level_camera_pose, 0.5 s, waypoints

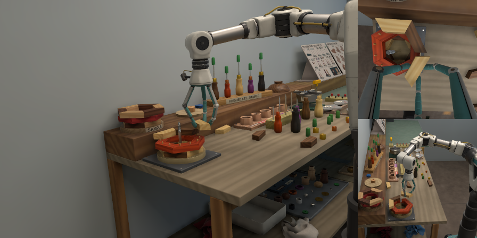R 68 278 1140, -1 100 5, 95 0 30, 37, tips 0 -29 199, 20 14 198, -17 14 198. Base. Camera 403, -2 22 98, 100 7 0
R517569535499600505595500530037t500500500i500500500m500500500 B500500500

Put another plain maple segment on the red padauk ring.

R516571535499600505597500525023t500509498i499495499m502492498
